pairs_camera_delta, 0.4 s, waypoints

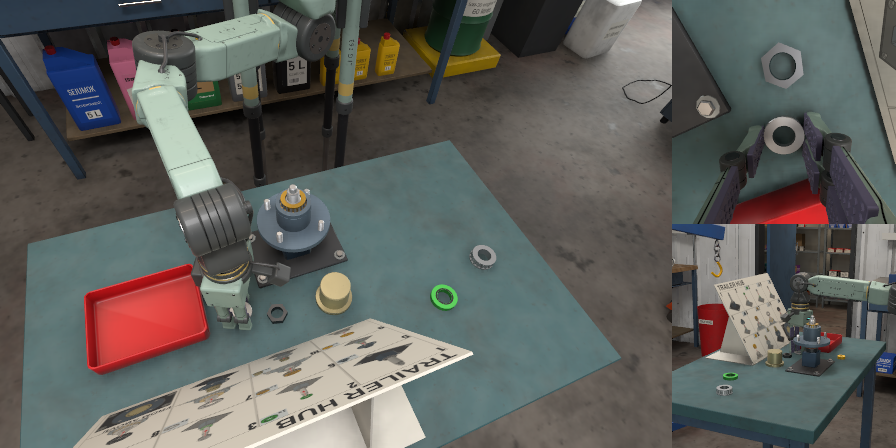R -158 138 654, -7 58 81, -5 81 -59, 35. Base. Camera 642, 7 -58 -81

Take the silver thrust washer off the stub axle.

position x=+0 y=+1 z=+1 rotation rx=+0.0 ry=+0.3 rz=+0.4 grip=+12 | base forward=+0 left=+0 turn_left=+0.0
